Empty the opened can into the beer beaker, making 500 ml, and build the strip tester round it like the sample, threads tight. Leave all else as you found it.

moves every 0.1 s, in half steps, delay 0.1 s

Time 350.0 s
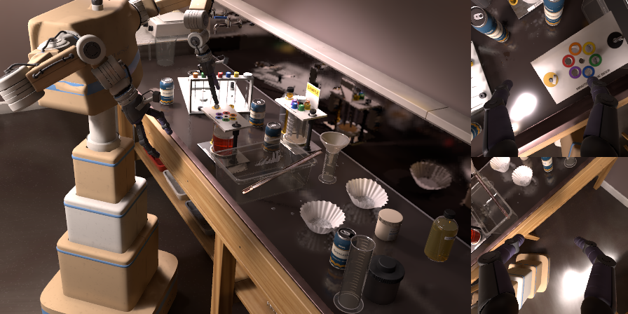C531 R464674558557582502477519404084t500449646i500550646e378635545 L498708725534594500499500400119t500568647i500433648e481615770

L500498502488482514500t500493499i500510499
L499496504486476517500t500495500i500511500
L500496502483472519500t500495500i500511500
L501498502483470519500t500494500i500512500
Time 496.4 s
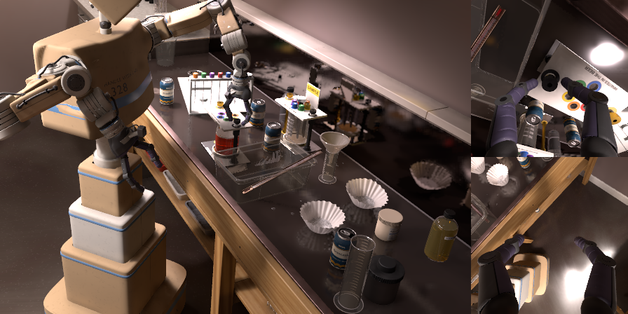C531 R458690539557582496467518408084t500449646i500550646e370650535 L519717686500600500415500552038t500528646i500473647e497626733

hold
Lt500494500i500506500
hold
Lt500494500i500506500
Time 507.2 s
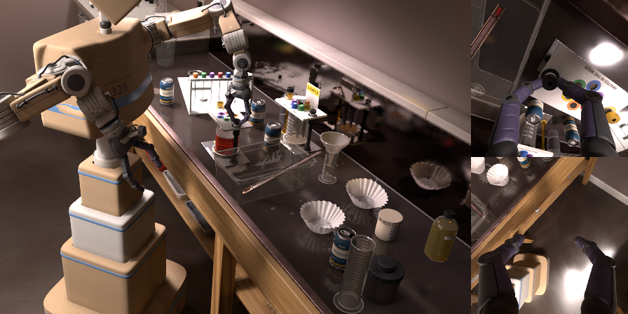C531 R458690539557582496467519408084t500449646i500550646e370650535 L519717687500600500420500560019t500518646i500483646e499630734

L500498502498594500500e493482491
L500498504500602498500
L498498504500602498500
L498498502500604500500
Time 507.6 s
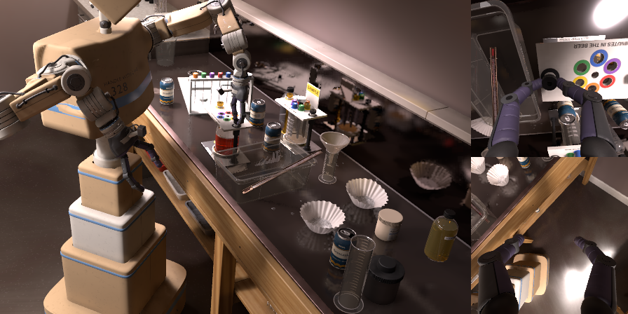C531 R458689539557582496467518408084t500449646i500550646e370650535 L519717686500600500470500595019t500518646i500483646e498627733

L500498504500606500500
L500498504500606500500
L498496504500604500500e497496494
L500496504500606500500e500504496
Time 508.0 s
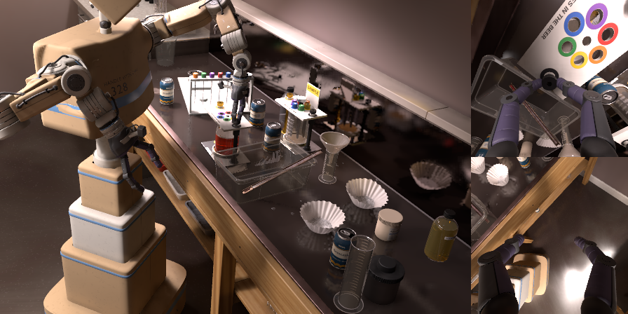C531 R458690539557582496467519408084t500449646i500550646e370650535 L519717686500600500544500590019t500518646i500483646e497625733

L500498504500606500500
L500498504500606498500e501502494
L498498504500606498500
L500498504500604500500e502506498
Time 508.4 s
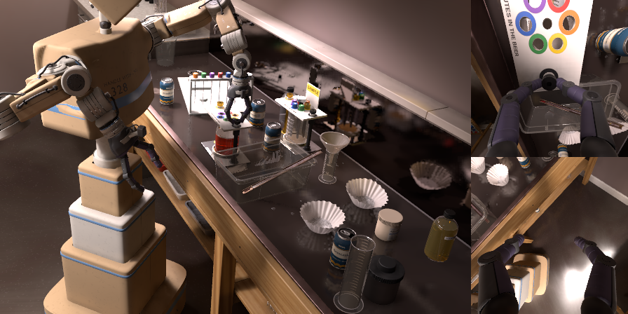C531 R458689539557582496467519408084t500449646i500550646e370650535 L519717686500600500594500533019t500518646i500483647e496625732

L500498504500604500500
L500498504500606500500e502504498
L500498504500606498500
L500498504500604500500e500502496
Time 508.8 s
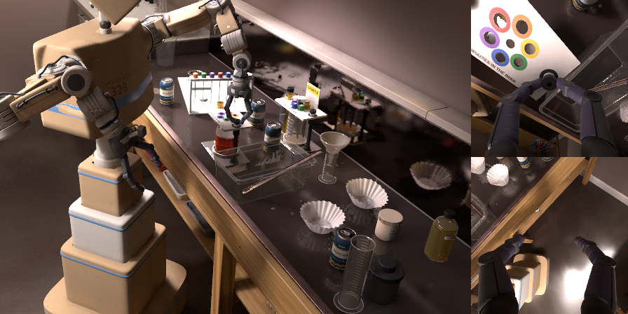C531 R458689539557582496467519408084t500449646i500550646e370650535 L519717686500600500586500449019t500518646i500482647e496625732

L500496504500604500500
L500498504498604500500e502504498
L500498504498604498500
L500498504500606498500e502506498
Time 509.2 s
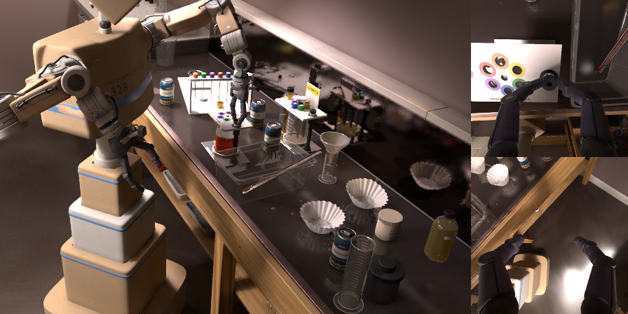C531 R458689539557582496467519408084t500449646i500550646e370650535 L519717686500600500536500407019t500518646i500483646e496625732

L500498502500606500500
L500498502500606500500e500504496
L500496504500606500500
L500498504500604500500e500500496
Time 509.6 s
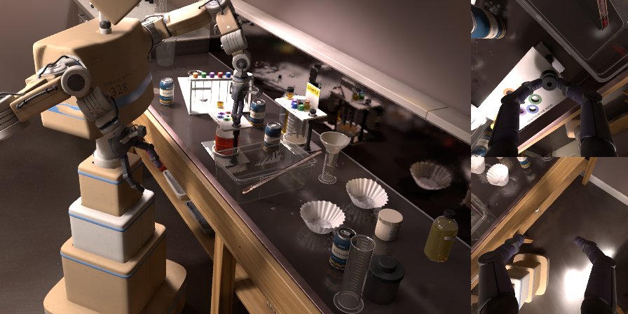C531 R458690539557582496467518408084t500449646i500550646e371650535 L519717686500600500461500408019t500518646i500483646e496625732

L500498502498602500500
L500498502498584500500
L500498502500564500500
L500498502500534500500
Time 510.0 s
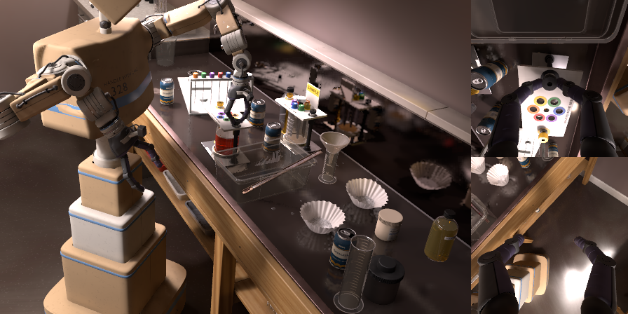C531 R458689539557582496467518408084t500449646i500550646e370650535 L519717687500600500412500452019t500518646i500483646e496624732

hold
hold
Lt500490497i500514495
Lt500497499i500505498
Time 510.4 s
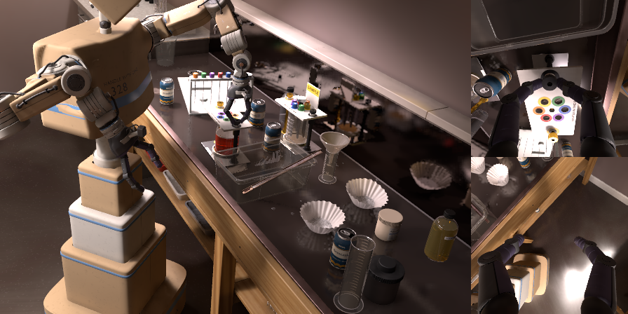C531 R458690539557582496467519408084t500449646i500550646e370650535 L519717687500600500408500461019t500518646i500483646e496623731

Lt500501500i500499500
Lt500503500i500497500
Lt500504500i500495500
Lt500507500i500491500
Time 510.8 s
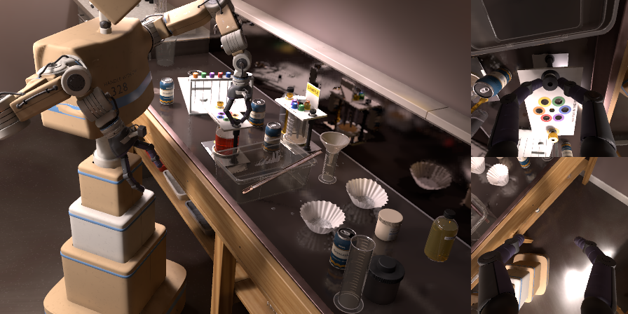C531 R458690539557582496467518408084t500449646i500550646e370650535 L519717686500600500408500461024t500521646i500481647e496623731

Li500493500
Lt500503500
L498496504500496500500i500499500
L498496504500478500500
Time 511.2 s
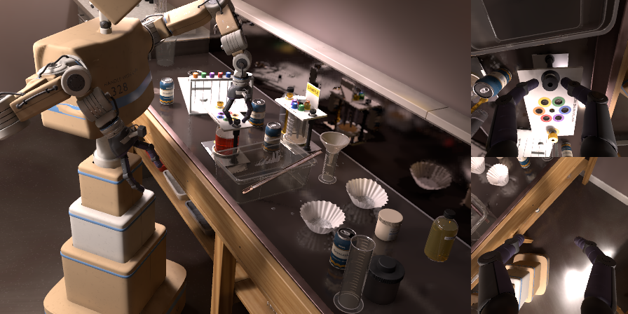C531 R458690539557582496467519408084t500449646i500550646e370650535 L519717686500600500408500461037t500527646i500474647e496623731

L498498504500454500500
L498500504500426500500
L498498504500408500500
L500498504500398500500
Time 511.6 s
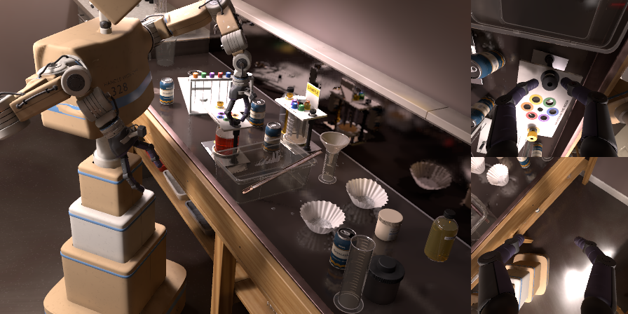C531 R458690539557582496467519408084t500449646i500550646e370650535 L519717687500600500431500427036t500527646i500474647e496625732

L500498502500396500500
L498498502500396500500
L498498504500396500500
L498498504500394500500e502508498
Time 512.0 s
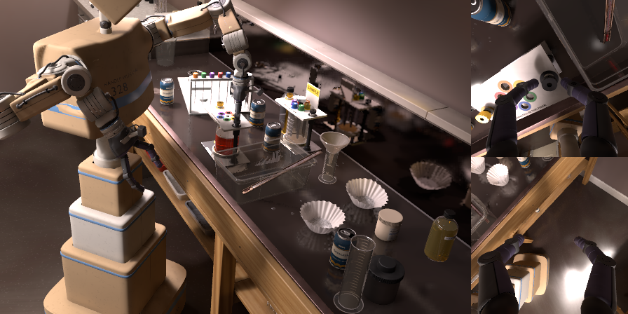C531 R458690539557582496467519408084t500449646i500550646e370650535 L519717686500600500500500400036t500527646i500474647e498628734

L498498504500394500500
L498498502500396500500e499498494
L498498502500396500500
L498498504500396500500e501502494
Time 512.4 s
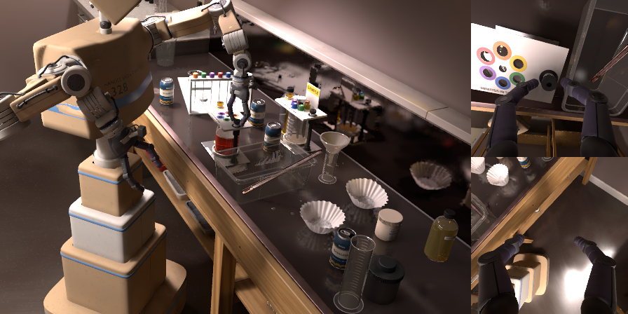C531 R458689539557582496467519408084t500449646i500550646e370650535 L519717686500600500571500429036t500527646i500474647e499630734

L498498504500396500500e499498494
L500498504500396500500
L498498502500394500500e501502494
L498498504500396500500
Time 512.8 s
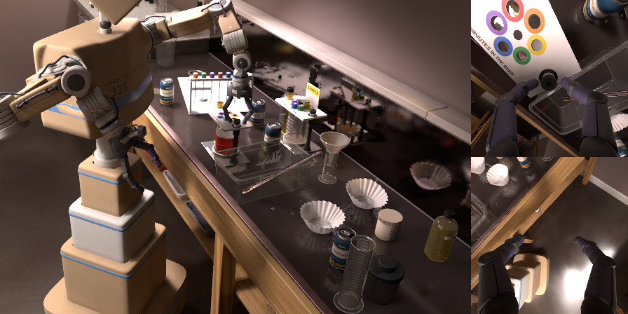C531 R458690539557582496467519408084t500449646i500550646e370650535 L519717687500600500600500498036t500527646i500474647e499630734

L498496504500396500500e499498494
L500498504500394500500
L500498502500394500500e499498494
L498498502498396500500e499498496
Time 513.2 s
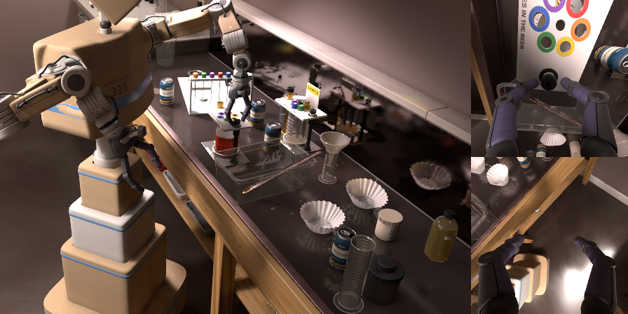C531 R458690539557582496467518408084t500449646i500550646e370650535 L519717687500600500573500569036t500527646i500474647e499630734

L498496502498394500500e500500498
L498498504500396502500e500500496
L498500504500394502500
L498498504500392500500e499500496
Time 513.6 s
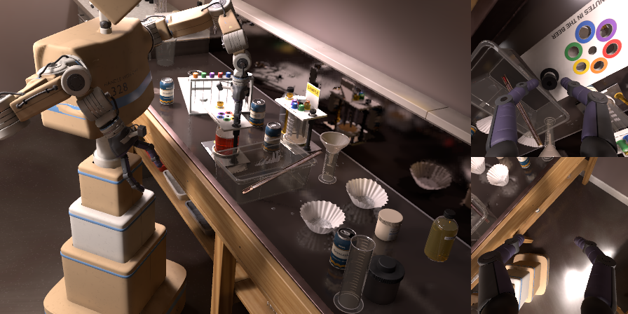C531 R458689539557582496467519408084t500449646i500550646e370650535 L519717686500600500504500600036t500527646i500474647e499629734

L500498504500396500500
L500496502500394500500e499498494
L498498502500396500500
L498498504500416500500e500502498
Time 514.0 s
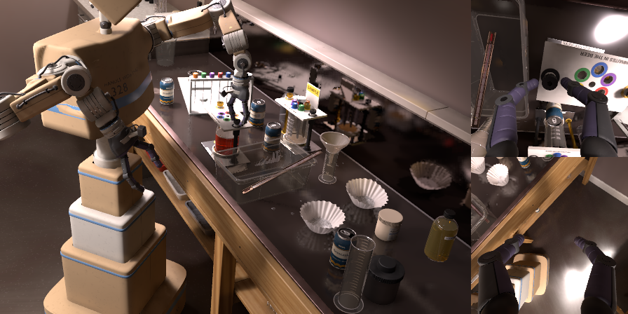C531 R458689539557582496467519408084t500449646i500550646e370650535 L520717686500600500434500575036t500527646i500474647e499630734

L498500504498436500500
L500498504498466498500
L500498504500488500500
hold
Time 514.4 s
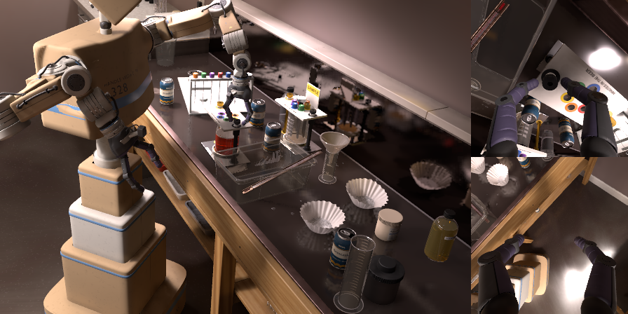C531 R458690539557582496467518408084t500449646i500550646e370650535 L520717687500600500410501544036t500527646i500474647e499631735

hold
Lt500494500i500505500
hold
Lt500494500i500505500
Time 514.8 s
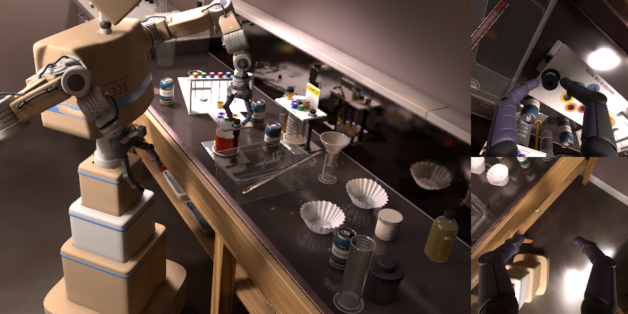C531 R458690539557582496467519408084t500449646i500550646e370650535 L519717687500600500410500544032t500524646i500476647e499631734

Lt500494500i500505500
Lt500494500i500505500
Lt500500499i500505500
Li500502500
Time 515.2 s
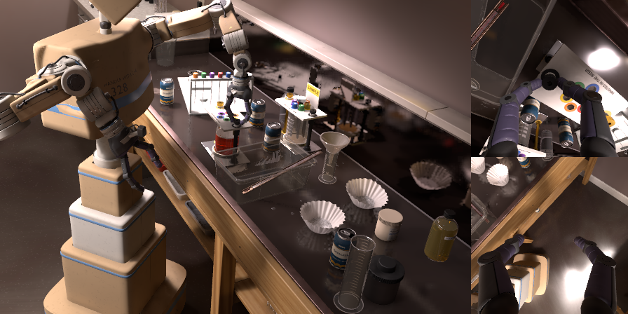C531 R458689539557582496467518408084t500449646i500550646e370650535 L519717687500600500410500544022t500519647i500481647e499631734

Lt500493497i500507497
L498498502t500486496i500513495
Lt500483494i500518492
L498496502500504500500
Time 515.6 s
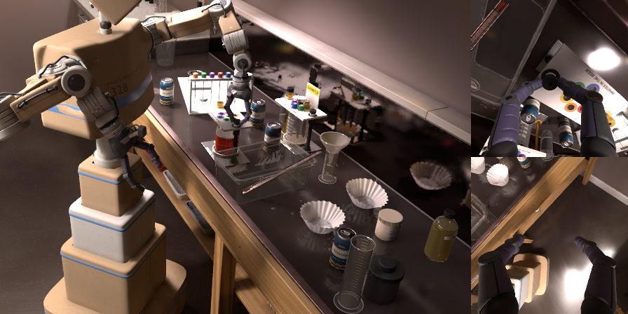C531 R458690539557582496467518408084t500449646i500550646e371650535 L519717687500600500410500544019t500519646i500483646e499631734

L498496502500522500500t500485495
L500496502500546498500
L500496502498574498500
L498498502498594500500
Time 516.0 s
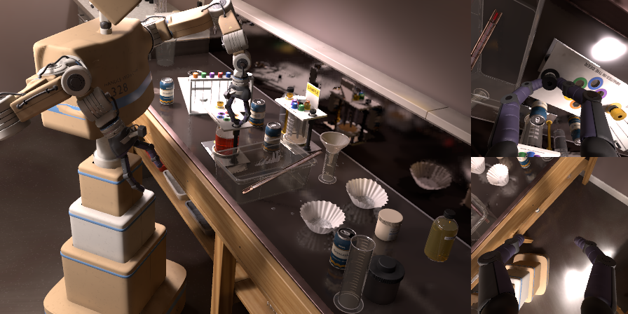C531 R458690539557582496467519408084t500449646i500550646e370650535 L519717687500600500423500564019t500518646i500483646e499630734

L498498502500602500500e493482489
L500498502500604500500
L498498502500606500500
L498496504500604500500
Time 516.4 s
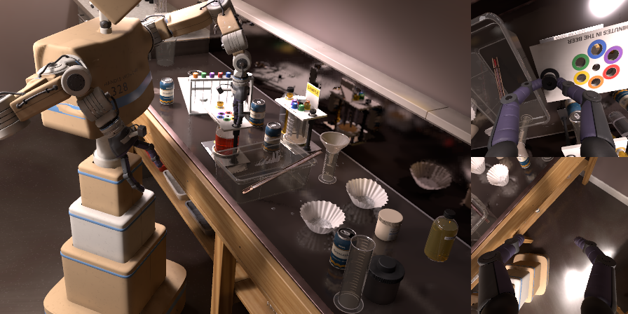C531 R458689539557582496467519408084t500449646i500550646e370650535 L519717686500600500496500600019t500518646i500483646e497626733

L498498504500606500500
L498498504500608500500e497496494
L498496504500604500500e502506500
L498496504498604500500
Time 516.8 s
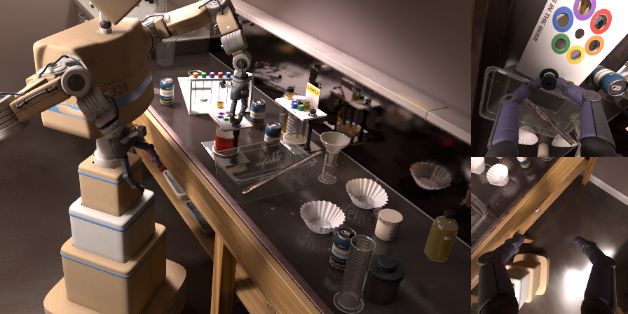C531 R458690539557582496467519408084t500449646i500550646e370650535 L519717686500600500560500580019t500517646i500482646e496625732

L500498504498606500500e500502498
L498498504500604498500
L498498504500606498500e503506494
L498498504500604500500t500487495i500520492
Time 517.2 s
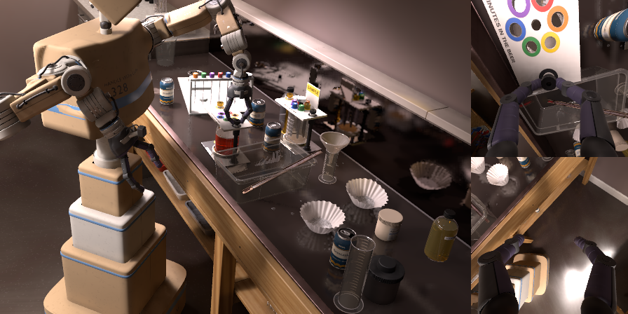C531 R458690539557582496467519408084t500449646i500550646e370650535 L519717686500600500599500515019t500517646i500482646e496624733

L500498504500606500500e502504496
L500498504500606500500
L500498504500604500500e500504496
L500496504500608498500
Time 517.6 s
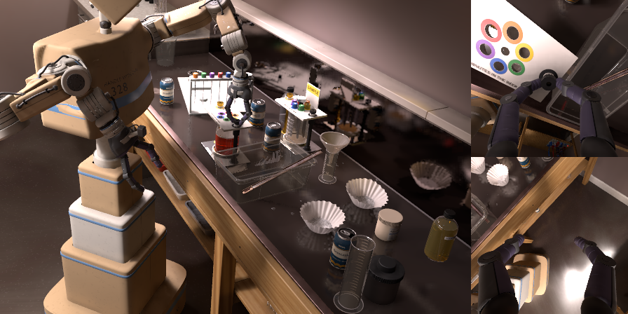C531 R458689539557582496467518408084t500449646i500550646e370650535 L519717686500600500581500442019t500517646i500482646e497625732

L500496504500604498500e502504498
L500498504500604500500
L500498504500606500500e502504498
L500496504500608500500
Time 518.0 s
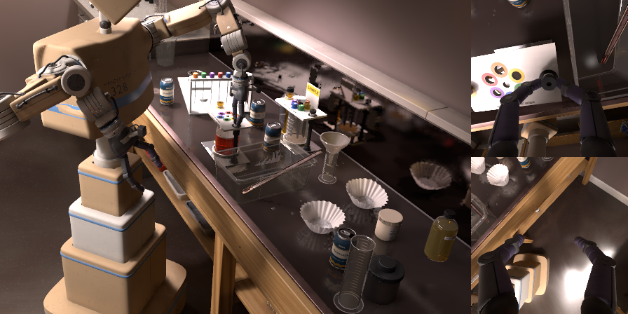C531 R458689539557582496467519408084t500449646i500550646e370650535 L519718686500600500518500402019t500517646i500482646e497625732

L501498504500604500500e499500496
L501498504498604498500
L501496504498604498500e500502498
L501496504500602500500
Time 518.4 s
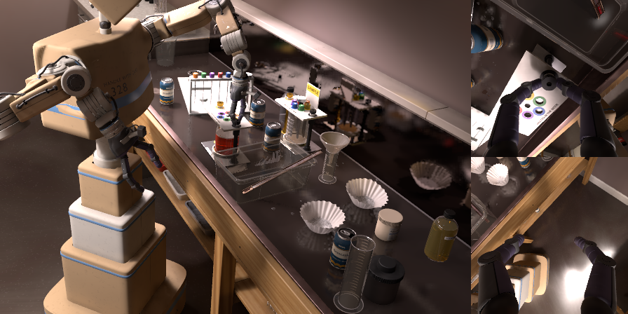C531 R458690539557582496467519408084t500449646i500550646e371650535 L519717686500600500444500417019t500517646i500482646e496624732

L502498502500586500500
L500498502500562500500
L500496502500534500500
L500498502500512498500
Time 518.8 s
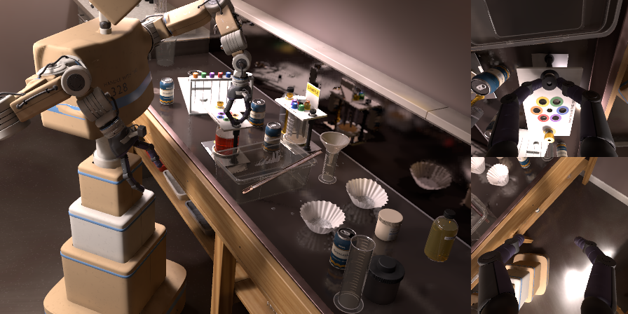C531 R458689539557582496467518408084t500449646i500550646e371650535 L519718687499600500409500459019t500518646i500483646e496623732

L500498502498502498500
hold
hold
Lt500489496i500514495
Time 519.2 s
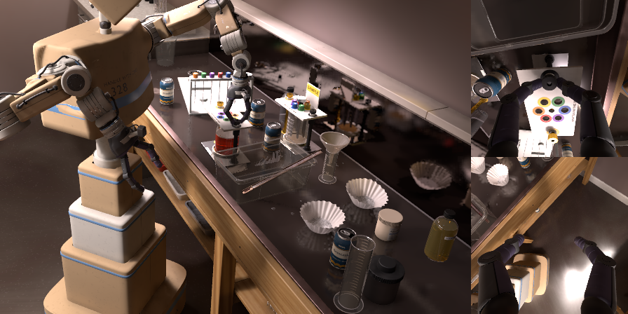C531 R458689539557582496467518408084t500449646i500550646e371650535 L519718687500600500408500461019t500518646i500483646e496623732

Lt500496499i500505499
Lt500501500i500499500
Lt500503500i500497500
Lt500505500i500495500
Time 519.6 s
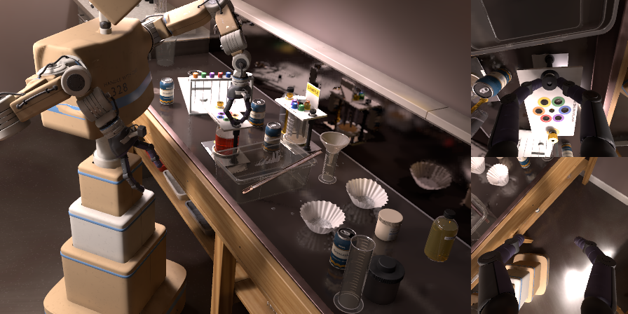C531 R458690539557582496467519408084t500449646i500550646e371650535 L519717687500600500408500461022t500520647i500481647e496623732

Lt500508499i500491500
Li500494500
Lt500503499
L498496504500496500500
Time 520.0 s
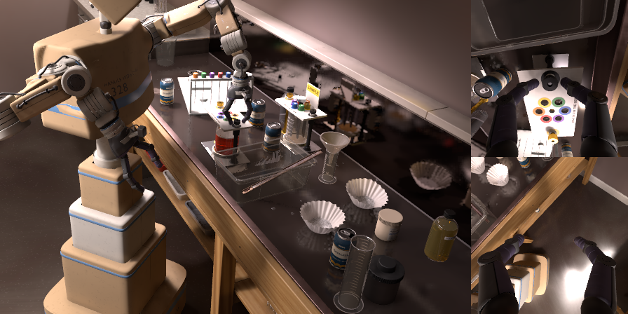C531 R458690539557582496467519408084t500449646i500550646e370650535 L519718686500600500408500461037t500527646i500474647e496623732

L500496504500478500500t500499500
L500498504500454500500
L498500502500426500500
L498498502500406500500
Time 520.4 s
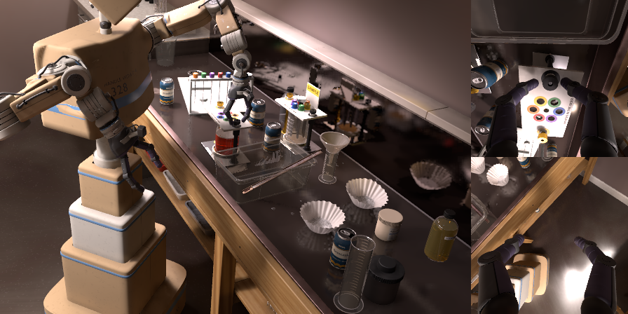C531 R458690539557582496467519408084t500449646i500550646e370650535 L519717687500600500420500440036t500527646i500474647e496624732

L498498504500398500500
L498498504500396500500
L498498504500396500500
L500498504500394500500
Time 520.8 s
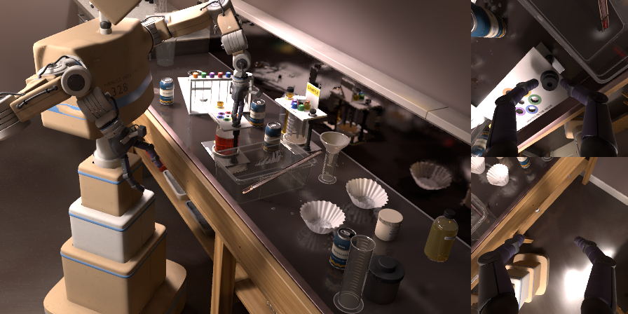C531 R458689539557582496467519408084t500449646i500550646e370650535 L519717686500600500491500400036t500526646i500474647e498629734

L498498502500394500500e504510499
L498498502500396500500
L498498502500396500500e500502496
L498498504500396500500e499498496
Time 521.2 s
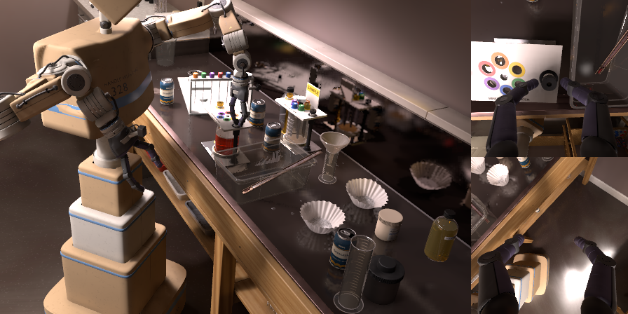C531 R458689539557582496467519408084t500449646i500550646e370650535 L519717686500600500555500416036t500526646i500474647e499630734

L498498504500394500500e500502496
L498498504500394500500e500500496
L500498502500394500500
L500498502500396500500e499498496
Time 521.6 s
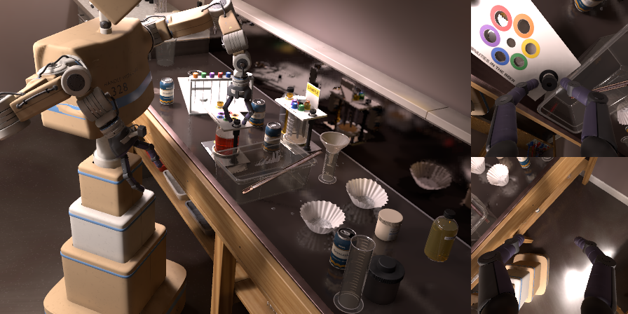C531 R458689539557582496467519408084t500449646i500550646e370650535 L519717687500600500598500479036t500526646i500474647e499630734

L498498504498396500500
L498496504500394500500e498498498
L498498504500394500500e499498494
L498498502500394500500
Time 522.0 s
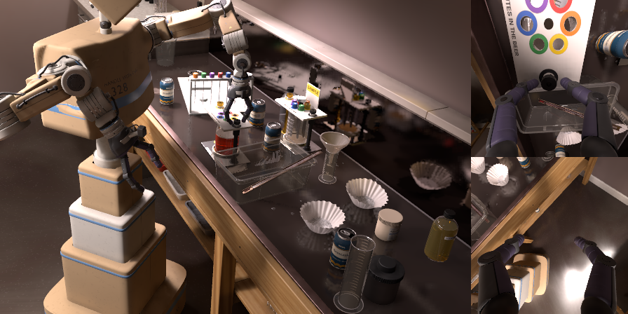C531 R458690539557582496467518408084t500449646i500550646e370650535 L519717687500600500579500561036t500526646i500474647e499630734

L498498502500396500500e500502496
L500498504500396500500e499498496
L500498504498394500500e499496496
L498498504498394500500
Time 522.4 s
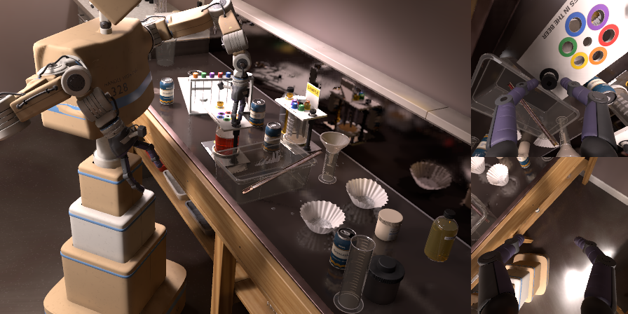C531 R458690539557582496467519408084t500449646i500550646e370650535 L519717686500600500525500597036t500526646i500474647e499630734

L498498504500392500500e500500496
L498498504500396502500
L498498502500396500500e499500494
L498498502500398500500e499498496
